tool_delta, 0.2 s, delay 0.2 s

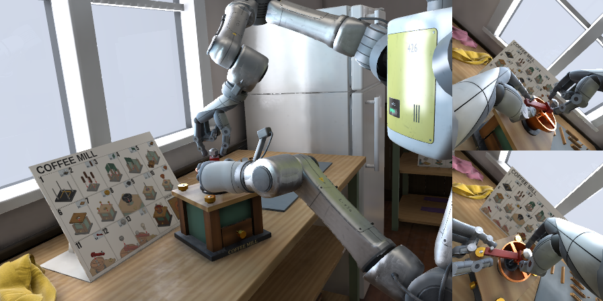R -51 230 1001, 1 100 1, -94 1 34, 19, tips 15 26 134, 17 76 135, 7 47 80, -11 44 71. L -46 258 923, -6 24 97, 100 0 7, 9, tips 16 -33 135, 16 -68 136, 7 -47 80, -11 -43 71. Base. Camera 473, -2 23 97, 100 8 0

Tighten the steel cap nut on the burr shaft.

R498500500499501406499t500499500i500500500m500500500r500500500 L500500501500500500499t500500500i500500501m500500499r500500500 B500500500
